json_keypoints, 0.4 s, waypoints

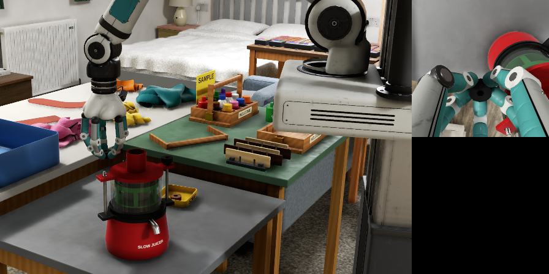R 579 -40 222, 0 0 -100, -46 89 0, 20, tips 0 -19 146, 18 -6 146, 11 14 146, -10 14 146, -17 -5 146. Base. Camera 100 1291 712, 16 -94 -31, -98 -18 3
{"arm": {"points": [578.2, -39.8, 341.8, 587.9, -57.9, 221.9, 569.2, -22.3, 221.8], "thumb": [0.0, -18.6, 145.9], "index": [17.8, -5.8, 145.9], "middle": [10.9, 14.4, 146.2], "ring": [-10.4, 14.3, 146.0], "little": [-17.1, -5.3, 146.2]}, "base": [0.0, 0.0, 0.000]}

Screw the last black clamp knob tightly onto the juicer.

{"arm": {"points": [556.1, 32.6, 380.2, 567.9, 28.1, 260.2, 543.8, 35.9, 260.2], "thumb": [0.0, 0.3, 134.2], "index": [-9.4, 3.0, 126.7], "middle": [-6.7, -8.8, 126.0], "ring": [6.0, -9.1, 126.8], "little": [10.0, 3.3, 126.1]}}
